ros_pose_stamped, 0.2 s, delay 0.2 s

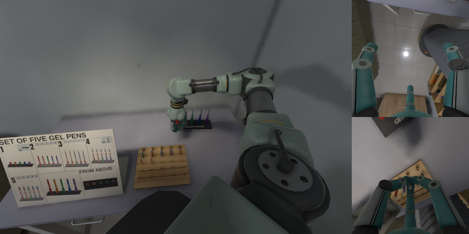R 429 -410 142, 0 0 -100, -97 25 0, 3, tips 0 -9 146, 8 5 146, -9 5 147. L 359 268 370, 0 0 -100, 0 -100 0, 142, tips 0 82 147, 71 -41 147, -71 -41 147. Base. Head -45 42. Camera 84 -60 667, 52 -52 -67, -71 -71 0
right_pose: {position: {x: 0.4289, y: -0.4099, z: 0.1420}, orientation: {x: -0.610, y: 0.792, z: 0.002, w: 0.001}}
right_gripper: {position: 0.0030}
right_thumb: {thumb_x: 0.0000, thumb_y: -0.0092, thumb_z: 0.1464}
right_index: {index_x: 0.0079, index_y: 0.0046, index_z: 0.1460}
right_middle: {middle_x: -0.0088, middle_y: 0.0051, middle_z: 0.1466}
left_pose: {position: {x: 0.3589, y: 0.2681, z: 0.3696}, orientation: {x: -1.000, y: 0.002, z: -0.001, w: 0.002}}
left_gripper: {position: 0.1421}
left_thumb: {thumb_x: 0.0000, thumb_y: 0.0820, thumb_z: 0.1466}
left_index: {index_x: 0.0711, index_y: -0.0410, index_z: 0.1465}
left_middle: {middle_x: -0.0711, middle_y: -0.0410, middle_z: 0.1466}
base: {forward: 0.0000, left: 0.0000, turn_left: 0.000}
head: {pan: -0.783, tilt: 0.734}

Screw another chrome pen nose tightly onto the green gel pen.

right_pose: {position: {x: 0.4594, y: -0.5299, z: 0.1771}, orientation: {x: -0.567, y: 0.824, z: 0.000, w: 0.000}}
right_gripper: {position: 0.0000}
right_thumb: {thumb_x: 0.0000, thumb_y: 0.0038, thumb_z: 0.1390}
right_index: {index_x: -0.0074, index_y: -0.0051, index_z: 0.1357}
right_middle: {middle_x: 0.0087, middle_y: -0.0056, middle_z: 0.1349}
left_pose: {position: {x: 0.3591, y: 0.2681, z: 0.3695}, orientation: {x: -1.000, y: 0.002, z: -0.001, w: 0.003}}
